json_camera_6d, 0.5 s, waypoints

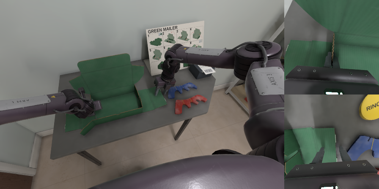R 113 -10 790, -16 64 75, 94 -13 31, 50. L -279 70 734, -18 6 98, 95 -25 19, 2. Base. Head -17 53. Camera 649, 0 -61 -80
{"right": {"position": [0.113, -0.010, 0.790], "rotation": [-0.294, -0.758, 0.582, 0.941, -0.125, 0.313], "gripper": 0.050}, "left": {"position": [-0.279, 0.070, 0.734], "rotation": [-0.253, -0.967, 0.009, 0.951, -0.247, 0.186], "gripper": 0.002}, "base": [0.000, 0.000, 0.000], "head": [-0.301, 0.920]}

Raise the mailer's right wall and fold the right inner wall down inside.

{"right": {"position": [0.088, -0.012, 0.773], "rotation": [-0.286, -0.851, 0.441, 0.932, -0.142, 0.332], "gripper": 0.040}, "left": {"position": [-0.281, 0.080, 0.744], "rotation": [-0.252, -0.967, 0.033, 0.952, -0.241, 0.187], "gripper": 0.000}, "base": [0.000, 0.000, -0.001], "head": [-0.301, 0.920]}
